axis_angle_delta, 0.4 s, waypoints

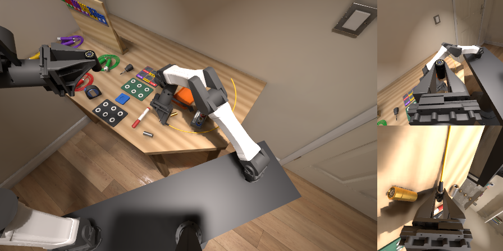R 428 -49 20, -34 61 -72, -63 41 65, 17. L 378 78 459, -1 -97 -25, -98 5 -17, 22. Camera 16 -23 689, 46 -17 -87, -35 -94 0

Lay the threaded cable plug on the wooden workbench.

right position: 0.0 0.0 0.0; rotation: -0.98 0.07 -0.17 0.2; gripper: 3.2
left position: 0.0 0.0 0.0; gripper: 1.2
